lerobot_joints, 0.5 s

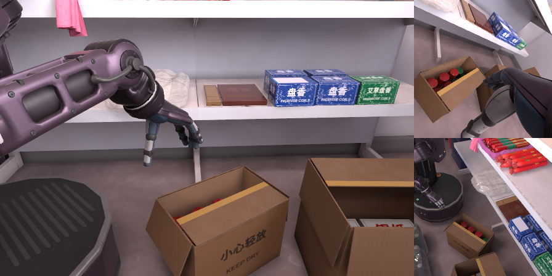R joints -63 45 58 144 61 -62 14, 253 -356 509, 0 0 -100, 100 0 0, 81, tips 13 -10 103, 18 89 104, 3 90 105, -11 90 102, -24 88 86. Torso joints 255. Camera -45 -713 765, 67 59 -45, 66 -75 0
{"j1.pos": -63.3, "j2.pos": 45.1, "j3.pos": 58.1, "j4.pos": 143.6, "j5.pos": 60.8, "j6.pos": -61.7, "j7.pos": 13.9, "grip.pos": 100, "thumb_x.pos": 12.5, "thumb_y.pos": -10.3, "thumb_z.pos": 103.3, "index_x.pos": 17.8, "index_y.pos": 89.0, "index_z.pos": 104.3, "middle_x.pos": 3.3, "middle_y.pos": 89.6, "middle_z.pos": 105.3, "ring_x.pos": -10.6, "ring_y.pos": 89.9, "ring_z.pos": 102.2, "little_x.pos": -23.7, "little_y.pos": 87.8, "little_z.pos": 85.8, "t1.pos": 254.7}

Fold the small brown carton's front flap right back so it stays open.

{"j1.pos": -63.3, "j2.pos": 45.4, "j3.pos": 60.1, "j4.pos": 144.0, "j5.pos": 62.4, "j6.pos": -62.9, "j7.pos": 14.1, "grip.pos": 100, "thumb_x.pos": 12.5, "thumb_y.pos": -10.3, "thumb_z.pos": 103.3, "index_x.pos": 17.8, "index_y.pos": 89.0, "index_z.pos": 104.3, "middle_x.pos": 3.3, "middle_y.pos": 89.6, "middle_z.pos": 105.3, "ring_x.pos": -10.6, "ring_y.pos": 89.9, "ring_z.pos": 102.2, "little_x.pos": -23.7, "little_y.pos": 87.8, "little_z.pos": 85.8, "t1.pos": 216.9}
